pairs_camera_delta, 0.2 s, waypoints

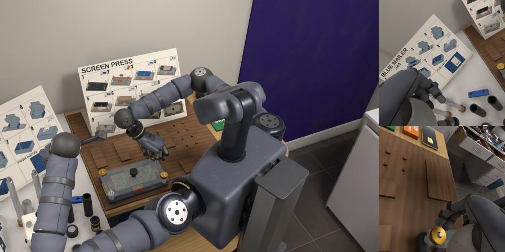R -135 116 1680, -7 73 68, 100 10 0, 32, tips 15 23 125, 23 70 125, 6 70 125, -10 40 66, -22 39 59. L -359 125 1278, -7 73 68, 54 60 -59, 14, tips 15 -27 124, 15 -67 125, 6 -43 74, -10 -40 66, -21 -39 60. Base. Camera 1311, 7 -73 -68

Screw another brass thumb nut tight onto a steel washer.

R: position x=+0 y=+0 z=+1 rotation rx=-0.1 ry=-0.1 rz=+0.2 grip=+1 thumb thumb_x=+1 thumb_y=+0 thumb_z=+0 index index_x=+0 index_y=+0 index_z=+0 middle middle_x=+0 middle_y=+0 middle_z=+0 ring ring_x=+0 ring_y=+0 ring_z=+0 little little_x=+0 little_y=+0 little_z=+0 | L: position x=+1 y=-1 z=+1 rotation rx=-0.1 ry=+0.3 rz=+0.3 thumb thumb_x=+0 thumb_y=+0 thumb_z=+0 index index_x=+0 index_y=+0 index_z=+0 middle middle_x=+0 middle_y=+0 middle_z=+0 little little_x=+1 little_y=+0 little_z=+0 | base forward=+0 left=+0 turn_left=+0.0
